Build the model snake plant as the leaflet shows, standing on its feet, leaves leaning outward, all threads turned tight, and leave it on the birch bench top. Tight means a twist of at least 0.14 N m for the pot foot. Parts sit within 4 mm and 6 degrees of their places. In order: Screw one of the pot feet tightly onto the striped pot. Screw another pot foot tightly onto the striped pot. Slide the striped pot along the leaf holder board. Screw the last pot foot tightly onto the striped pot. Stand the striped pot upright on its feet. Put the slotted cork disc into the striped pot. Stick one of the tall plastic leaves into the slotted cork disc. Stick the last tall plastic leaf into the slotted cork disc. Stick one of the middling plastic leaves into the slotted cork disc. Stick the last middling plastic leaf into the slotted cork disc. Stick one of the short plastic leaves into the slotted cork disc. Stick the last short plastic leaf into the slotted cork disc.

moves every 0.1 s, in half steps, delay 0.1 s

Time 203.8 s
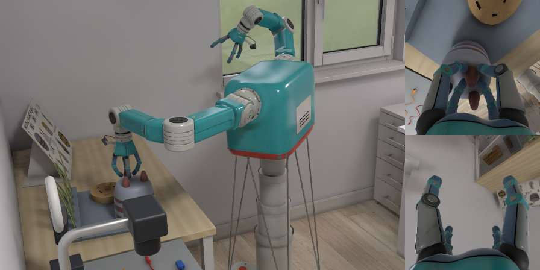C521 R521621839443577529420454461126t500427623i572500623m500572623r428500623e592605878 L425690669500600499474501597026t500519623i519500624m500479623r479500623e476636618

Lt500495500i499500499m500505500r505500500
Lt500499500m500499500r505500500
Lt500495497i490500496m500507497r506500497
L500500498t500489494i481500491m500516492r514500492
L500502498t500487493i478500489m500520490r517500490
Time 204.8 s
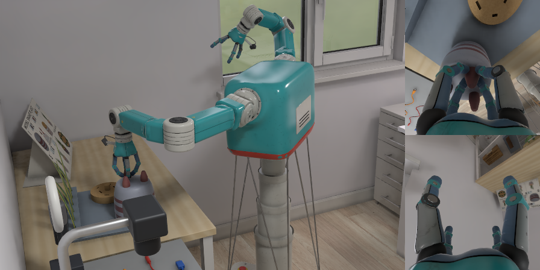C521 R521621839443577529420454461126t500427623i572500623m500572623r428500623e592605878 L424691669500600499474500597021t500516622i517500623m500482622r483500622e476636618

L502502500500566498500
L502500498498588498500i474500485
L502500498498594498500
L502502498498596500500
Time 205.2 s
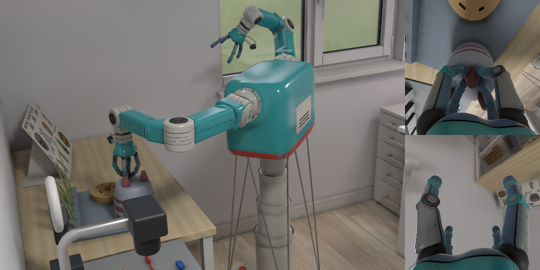C521 R521621839443577529420454461126t500427623i572500623m500572623r428500623e592605878 L425691669500600499523501597020t500515622i517500623m500482622r483500622e476637618

L500502498500594500500
L500500498498594498500
L500502500498592498500
L500502500498592498500
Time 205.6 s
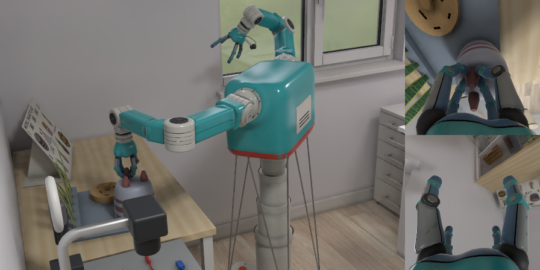C521 R521621839443577529420454461126t500427623i572500623m500572623r428500623e592605878 L425691669500600499581500559020t500515622i516500623m500482622r483500622e476637618

L500500500498594500500
L500500500498594500500
L500500500500594500500
L500502500500594498500
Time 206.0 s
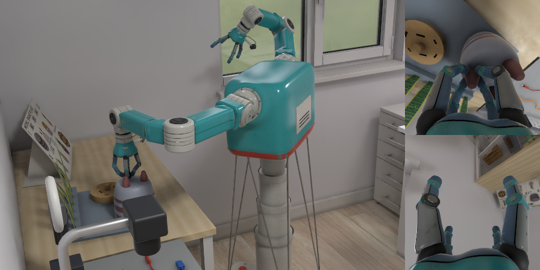C521 R521621839443577529420454461126t500427623i572500623m500572623r428500623e592605878 L425691668500600499600500492020t500515622i516500623m500482622r483500622e476637617

L500500500498594500500
L500500502498594500500
L500500502498594500500
L500502502498592500500
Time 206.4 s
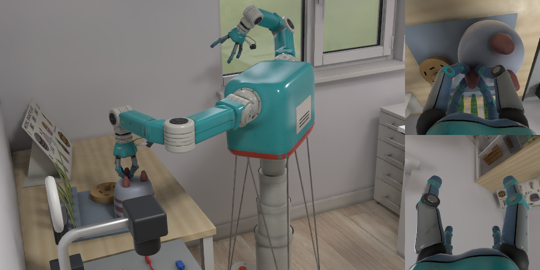C521 R521621839443577529420454461126t500427623i572500623m500572623r428500623e592605878 L425691668500600500571500429020t500516622i516500623m500482622r483500622e476637618

L500502502498594500500
L500500502500594500500
L500500502500594500500
L500500502500594500500
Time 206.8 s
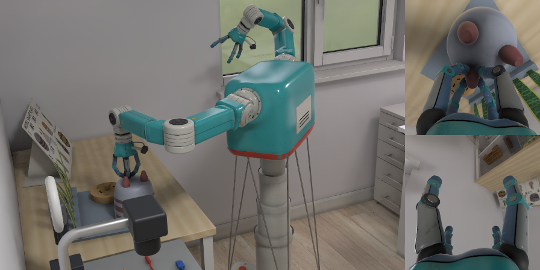C521 R521621839443577529420454461126t500427623i572500623m500572623r428500623e592605878 L425691668500600500508500400020t500516622i516500623m500482622r483500622e476638618

L502500502498594500500
L502500502498594500500
L502500502500594500500
L502500502500594500500
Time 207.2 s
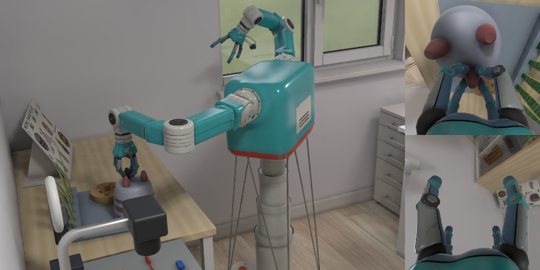C521 R521621839443577529420454461126t500427623i572500623m500572623r428500623e592605878 L424691668501600499441499419020t500516622i516500623m500483622r483500622e476638618

L502502502500594500500
L502500502500594500500
L502500502500594500500
L502500502500594500500
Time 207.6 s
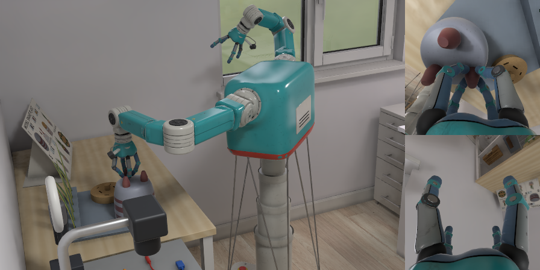C521 R521621839443577529420454461126t500427623i572500623m500572623r428500623e592605878 L424691668500600499403500477020t500516622i516500623m500482622r483500622e476638618

L504500502500594500500
L504500502500590500500
L502500500500558500500
L502500500500522500500
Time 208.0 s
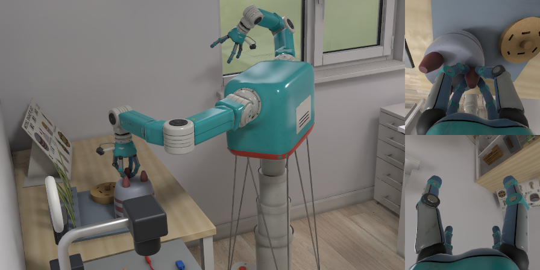C521 R521621839443577529420455461126t500427623i572500623m500572623r428500623e592605878 L424691668500600499409500541020t500516622i517500623m500482622r483500622e476638618

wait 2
Lt500490495i485500493m500514493r514500493
Lt500499500i498500500m500502500r502500500
Lt500501500i501500500m500499500r499500500
Lt500502500i502500500m500498500r498500500
L502502500t500503499i502500499m500497499r497500499
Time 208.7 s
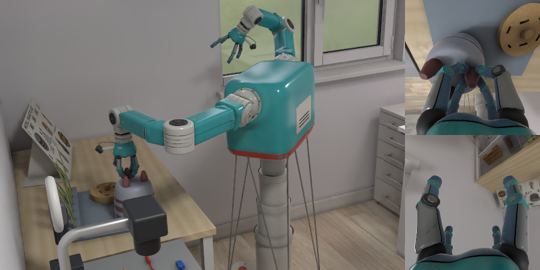C521 R521621839443577529420454461126t500427623i572500623m500572623r428500623e592605878 L424691669500600499411500545024t500518623i519500624m500481623r482500623e476638618

hold
Li501500500
Li501500500m500501500
L502496500500492500500
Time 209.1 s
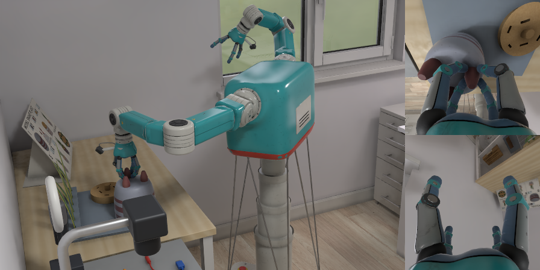C521 R521621839443577529420454461126t500427623i572500623m500572623r428500623e592605878 L425692669500600499411500545028t500520622i521500623m500479622r479500622e476638618

L502492500500478500500i501500500
L502490500500454500500t500501501i502500500m500499501r499500501
L500492498502422500500t500502501
L500496498502400500500
